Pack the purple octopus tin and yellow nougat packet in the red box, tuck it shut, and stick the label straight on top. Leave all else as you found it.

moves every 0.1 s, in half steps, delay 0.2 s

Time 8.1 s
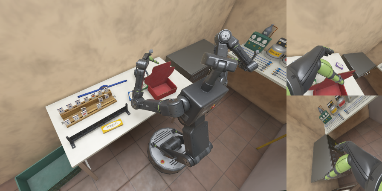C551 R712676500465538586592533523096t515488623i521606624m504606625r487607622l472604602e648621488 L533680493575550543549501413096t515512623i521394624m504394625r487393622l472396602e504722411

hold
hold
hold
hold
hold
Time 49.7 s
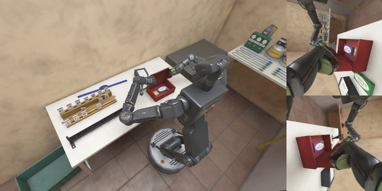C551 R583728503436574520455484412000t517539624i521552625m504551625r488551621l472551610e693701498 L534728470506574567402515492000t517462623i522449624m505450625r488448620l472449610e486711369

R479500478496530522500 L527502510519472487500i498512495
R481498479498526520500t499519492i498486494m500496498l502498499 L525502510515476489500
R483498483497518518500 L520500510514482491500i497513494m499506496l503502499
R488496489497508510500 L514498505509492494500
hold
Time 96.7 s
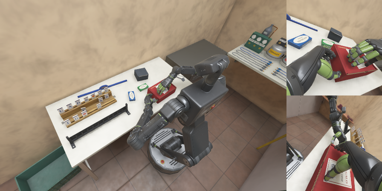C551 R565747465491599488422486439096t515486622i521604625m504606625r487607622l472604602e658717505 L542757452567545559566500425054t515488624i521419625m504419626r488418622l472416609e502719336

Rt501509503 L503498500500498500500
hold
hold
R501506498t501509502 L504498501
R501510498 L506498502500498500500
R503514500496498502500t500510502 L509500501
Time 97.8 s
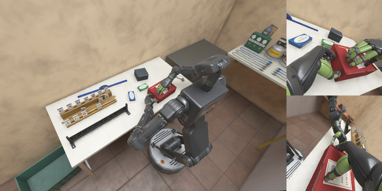C551 R565748465492599489423487438096t515484621i521604625m504606625r487607622l472604602e657717505 L543757451566545560567500426053t514486625i521419625m504419626r488418622l472416609e502720336

R491514491t501519505 Lt503502500
R491512489t501521506
R493512490t500524507
R494510491495498506500t500528508
R494510491t500531508
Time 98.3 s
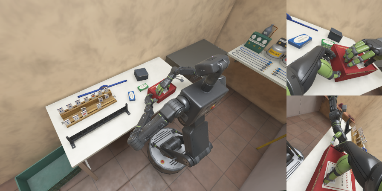C551 R563748464493599489422488438096t515478619i521604625m504606625r487607622l472604602e654717504 L543757451566546560567500426054t514487625i521419625m504419626r488418622l472416609e502719336

Rt500533509 Li500499500
Rt500535509 Lt504502500
Rt500537509
R497510493t500537508
R501504496t499537508
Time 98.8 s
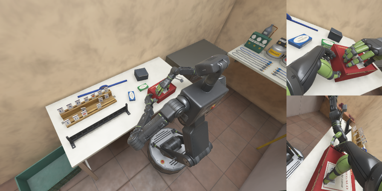C551 R562749463493599490423488438096t516479619i521604625m504606625r487607622l472604602e653717504 L543757451566546560567500426054t514487624i521419625m504419626r488418622l472416609e502719336

R502498497t499538507 L506500502
R506492502494498505500t500533505 L500498497
R513484509t500522502 L490492490t504502500
R522466524495498504500t500503500 L472484480
R533450536498498499500t500478497 L457474474t498499500
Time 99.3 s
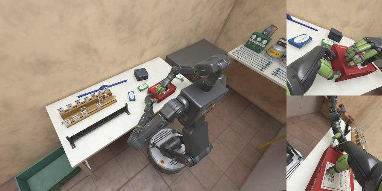C551 R563746464492599489423486437076t515514628i521604625m504606625r487607622l472604602e655716505 L542757451566545560567500426055t517489624i521418625m504419626r488418622l472416609e502718334

R546456556500498493500t500472496 L442462471
R558470574504498488500t500476496 L436454473t497499500
R563476580503498485500 L444458482
R565476581502498484500 L458466487
R565480581502498484500 L476480492
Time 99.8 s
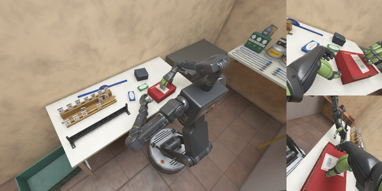C551 R575737479498599489424491436096t515491624i521604625m504606625r487607622l472604602e666707507 L527748444566546560567500426055t516488624i521418625m504419626r488418622l472416609e499701327

R565480581505498484500
R565478581505498484500e524464505 L501496498
R561478579505500484500
R552482565505500486500
R541486549503498490500
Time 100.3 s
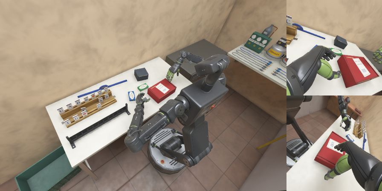C551 R593731501513599491424504435096t515488623i521604625m504606625r487607622l472604602e674699508 L523744443566545560567500426055t515488624i521418625m504419626r488418622l472416609e499698326

R523492526
hold
R501498498501500498500
hold
hold
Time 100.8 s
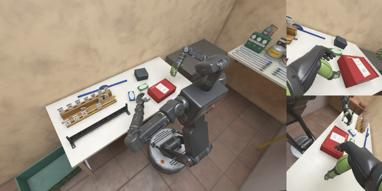C551 R600729511519598493425509435096t515488623i521604625m504606625r487607622l472604602e675697508 L523744443566545560567500426055t515488624i521418625m504419626r488418622l472416609e499698326

hold
hold
hold
hold
hold
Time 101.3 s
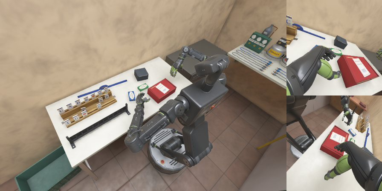C551 R600729511519598493425510435096t515488623i521604625m504606625r487607622l472604602e674697508 L523744443566545560567500426055t515488624i521418625m504419626r488418622l472416609e499698326

hold
hold
hold
hold
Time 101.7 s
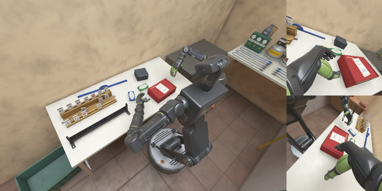C551 R600729510519598493425510435096t515488623i521604625m504606625r487607622l472604602e674697508 L523744443566545560567500426055t515488624i521418625m504419626r488418622l472416609e499698326

hold
hold
hold
hold
hold
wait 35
done
